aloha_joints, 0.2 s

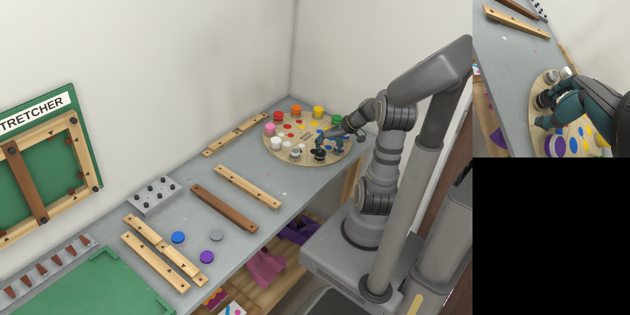R joints 52 -1 -2 130 48 53 -109, 321 -180 53, 0 0 -100, 91 42 0, 48, tips 13 9 104, 17 69 105, 3 69 105. Torso joints 496. Base. Camera -224 878 1019, 52 -55 -65, -74 -68 -1
[0.904, -0.019, -0.042, 2.276, 0.831, 0.934, -1.905, 0.59, 0.013, 0.009, 0.104, 0.017, 0.069, 0.105, 0.003, 0.069, 0.105, 0.496, 0.000, 0.000, 0.000]

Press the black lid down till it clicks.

[0.903, 0.011, -0.044, 2.288, 0.852, 0.907, -1.942, 0.59, 0.013, 0.009, 0.105, 0.017, 0.069, 0.105, 0.004, 0.069, 0.105, 0.496, 0.000, 0.000, 0.000]
